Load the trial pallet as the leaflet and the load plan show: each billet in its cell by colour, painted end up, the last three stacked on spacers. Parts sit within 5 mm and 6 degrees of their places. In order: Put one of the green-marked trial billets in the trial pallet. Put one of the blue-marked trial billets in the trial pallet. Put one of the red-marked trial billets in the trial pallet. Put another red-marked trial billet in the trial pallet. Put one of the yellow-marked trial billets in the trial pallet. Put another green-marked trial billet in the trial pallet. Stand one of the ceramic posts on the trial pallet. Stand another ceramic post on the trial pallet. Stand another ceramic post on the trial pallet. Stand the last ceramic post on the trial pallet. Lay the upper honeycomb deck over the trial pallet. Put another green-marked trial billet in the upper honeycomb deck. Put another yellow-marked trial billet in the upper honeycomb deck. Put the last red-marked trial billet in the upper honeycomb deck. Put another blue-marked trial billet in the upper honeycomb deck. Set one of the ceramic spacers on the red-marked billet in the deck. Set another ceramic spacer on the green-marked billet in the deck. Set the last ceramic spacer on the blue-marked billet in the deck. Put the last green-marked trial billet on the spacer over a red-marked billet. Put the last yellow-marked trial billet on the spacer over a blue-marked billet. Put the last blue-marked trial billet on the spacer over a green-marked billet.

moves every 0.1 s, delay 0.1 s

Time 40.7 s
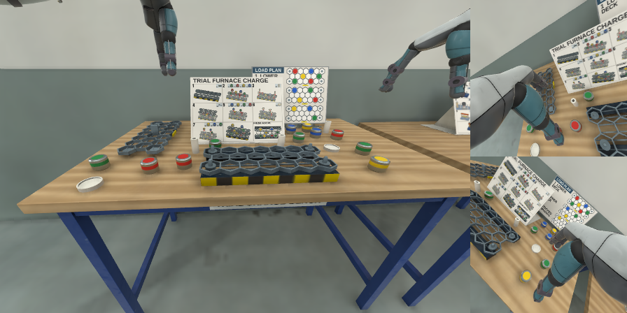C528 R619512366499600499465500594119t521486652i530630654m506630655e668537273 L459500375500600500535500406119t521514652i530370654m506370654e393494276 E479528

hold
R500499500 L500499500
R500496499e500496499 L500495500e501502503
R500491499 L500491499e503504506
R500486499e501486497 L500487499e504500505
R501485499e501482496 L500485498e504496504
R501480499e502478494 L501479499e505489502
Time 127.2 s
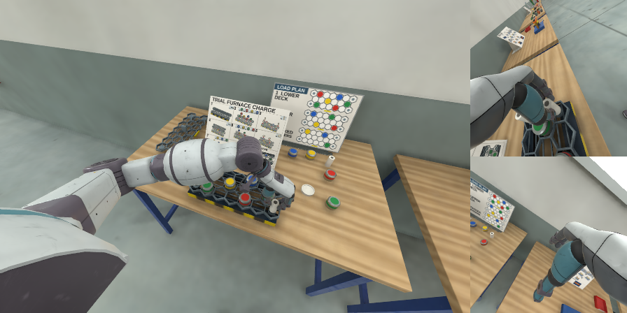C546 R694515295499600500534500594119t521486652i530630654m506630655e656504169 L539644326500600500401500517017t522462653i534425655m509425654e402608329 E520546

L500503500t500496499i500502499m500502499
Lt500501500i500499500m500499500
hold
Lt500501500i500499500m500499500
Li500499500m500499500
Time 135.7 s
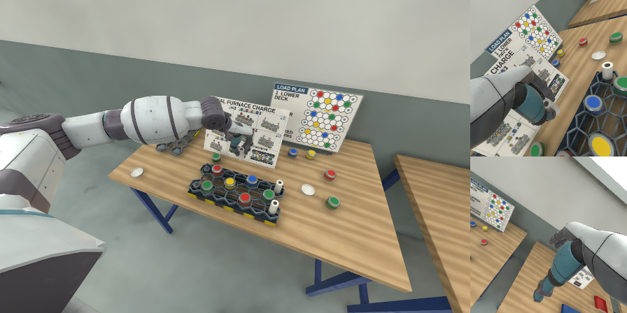C546 R694515295499600500534500594119t521486652i530630654m506630655e656504169 L500629383501600501420501441017t522462653i534426655m509424654e373568329 E520546

L443500497500497501500e459482467
L443503496499497501500
L444504496499497500500
L449509497499497500500
L457515498
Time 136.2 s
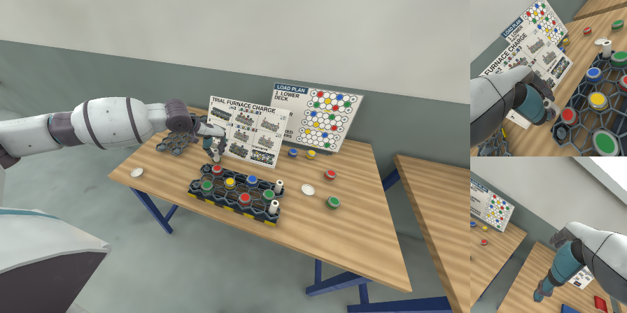C546 R694515294499600500534500594119t521486652i530630654m506630655e656504169 L475631382500600501423501437017t522462653i534426655m509424654e354560312 E520546

L471517499
L485516499500499501500
L495511500
hold
hold
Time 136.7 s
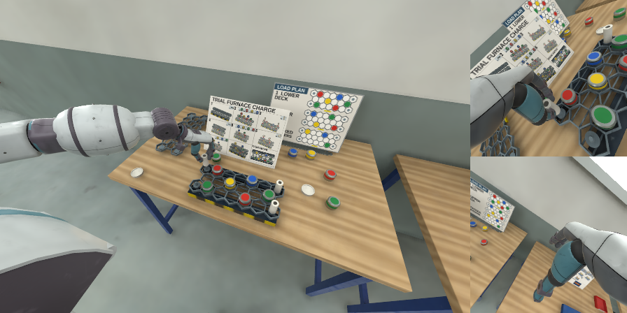C547 R694515294499600500534500594119t521486652i530630654m506630655e656504169 L466637381499600501424500436017t522462653i534426655m509424654e350559307 E520546

hold
hold
L501501500498500499500
L501503500497500499500
L501505500
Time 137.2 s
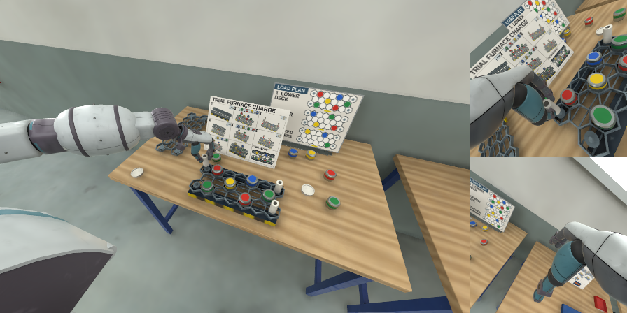C546 R694515294499600500534500594119t521486652i530630654m506630655e656504170 L467638381500600499423499436017t522462653i534426655m509424654e351559307 E520546

L500506499499500500500
L500509499
L499511500
L500513500
L500511500
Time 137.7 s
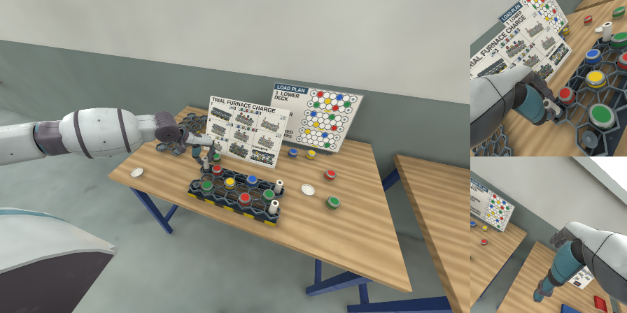C546 R694515294499600500534500594119t521486652i530630654m506630655e656504170 L467642381500600498423499436017t522462653i534426655m509424654e351561308 E520546

L500509500
L499505500t501487496i499508497m500506498
L500503500t500496499i500503499m500502499
L500501500t500501500i500499500m500499500
hold
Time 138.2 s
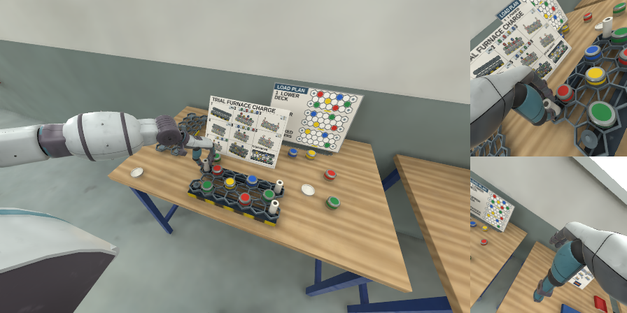C546 R694515294499600500534500594119t521486652i530630654m506630655e656504170 L467645381500600498423499436020t521464653i534425655m509423655e352562308 E520546

Lt501500500i499499500m500499500
Lt500501500i499499500m500499500
Lt500503500i500497500m500497500
Lt500506500i500491500m500493500
Lt500507500i500488499m500491500
Lt500504500i500492500m500494500
Lt500501500i500497500
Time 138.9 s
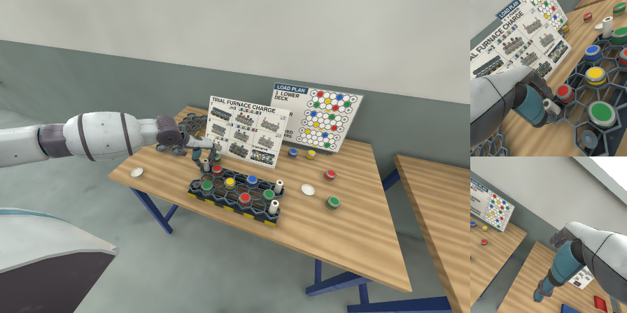C546 R694515294499600500534500594119t521486652i530630654m506630655e656504169 L467645381500600498423499436037t521471653i534413655m509414655e352562308 E520546

L500497500t500499500
L500492500
L500483500
L500472500
L500462499500501500500
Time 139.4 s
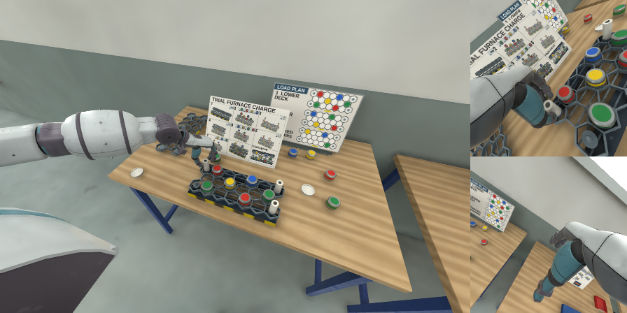C547 R694515294499600500534500594119t521486652i530630654m506630655e656504169 L467641381500600498423499436037t521471653i534413655m509414655e351560307 E520546

L502456499500503500500e496484498
L502459499
L502465501499500500500
L500476500499498500500
L498486501
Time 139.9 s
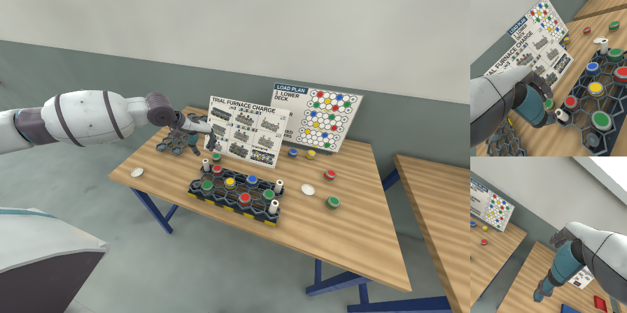C546 R694516295499600500534500594119t521486652i530630654m506630655e656504170 L467621381500600498423499437037t521471653i534413655m509413655e349554307 E520546

L498494501500499500500
L499498501
L500499500
hold
hold
hold
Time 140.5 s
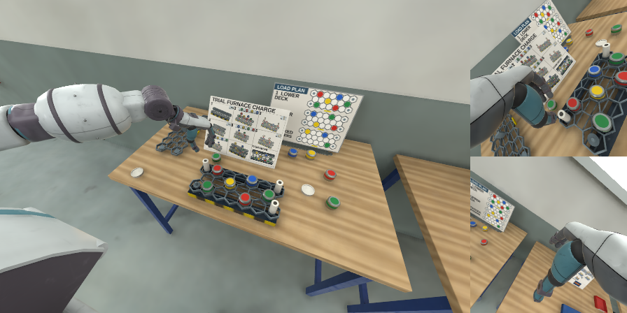C546 R694515295499600500534500594119t521486652i530630654m506630655e656504170 L467619381500600498423499436037t521471653i534413655m509414655e349554306 E520546

B501501500
B502504500
B503508500
B504511500
B505514500
B506516500
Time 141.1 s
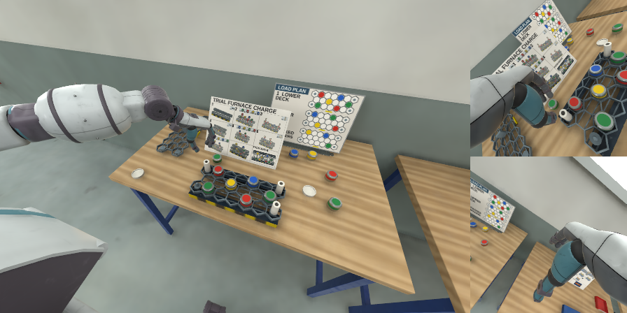C546 R694516295499600500534500594119t521486652i530630654m506630655e655504170 L467619381500600498423499436037t521471653i534413655m509414655e348554307 E520546

B507519500
B508522499
B510525499
B511528499
B511530500
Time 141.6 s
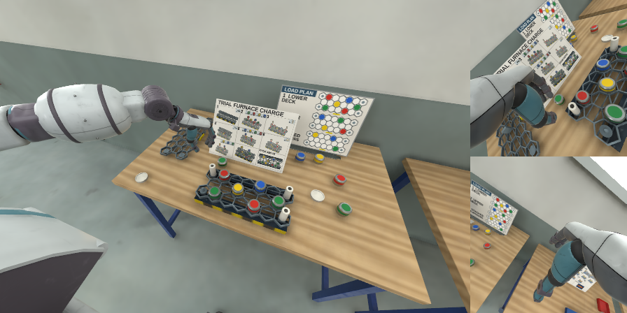C546 R694516295499600500534500594119t521486652i530630654m506630655e654504171 L467619381500600498423499436037t521471653i534413655m509414655e348554308 E520546

B512533500
B513534500
B514536499
B514538499
B515540499
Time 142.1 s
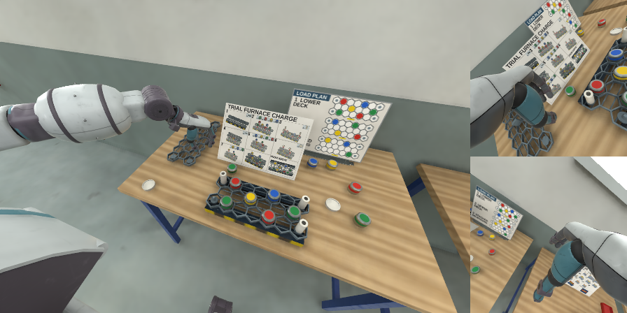C546 R694515295499600500534500594119t521486652i530630654m506630655e654504171 L467619381500600498423499436037t521471653i534413655m509414655e347554308 E520546

B515541500
B516541500
B516542500
B516543499
B516543499
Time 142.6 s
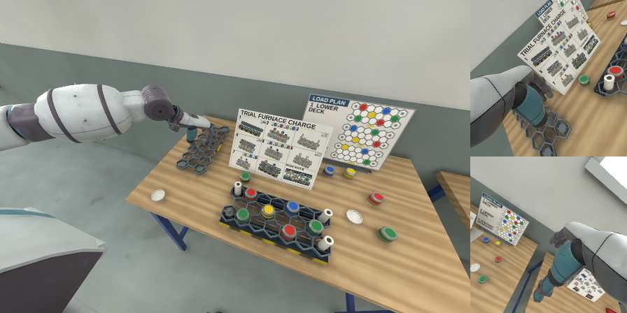C546 R694515295499600500534500594119t521486652i530630654m506630655e654504171 L467619381500600498423499436037t521471653i534413655m509414655e347554308 E520546

B516543499
B516543500
B516543500
B516542500
B516541499
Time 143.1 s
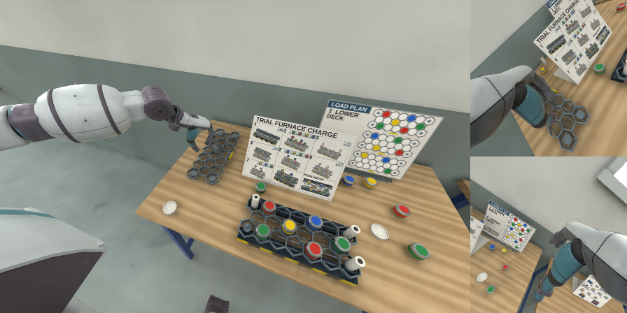C546 R694515295499600500534500594119t521486652i530630654m506630655e656504169 L467619381500600498423499436037t521471653i534413655m509414655e349554306 E520546

B515540499
B515539499
B514537500
B514535500
B513533500
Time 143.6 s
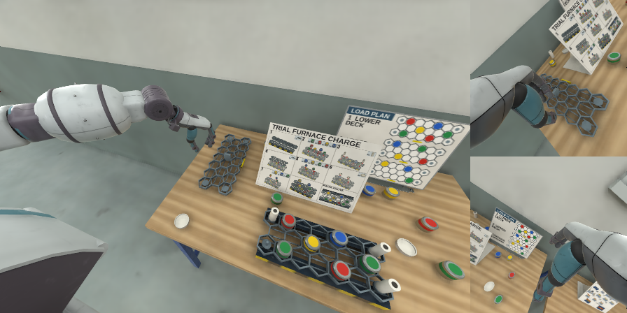C547 R694515295499600500534500594119t521486652i530630654m506630655e656504169 L467619381500600498423499436037t521471653i534413655m509414655e349554306 E520546

B512531499
B511529499
B510527499
B509524500
B508521500
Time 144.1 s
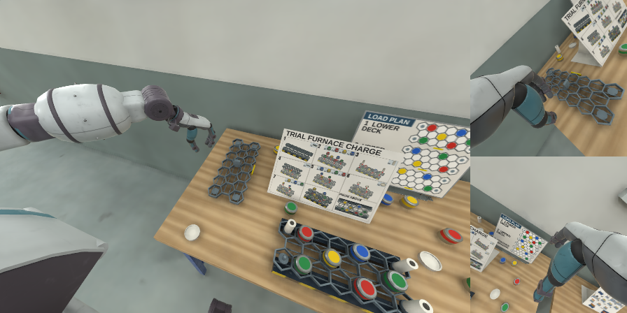C547 R694515295499600500534500594119t521486652i530630654m506630655e656504169 L467619381500600498423499436037t521471653i534413655m509414655e349554306 E520546

B507518500
B506516500
B504513500
B503509500
B502506500
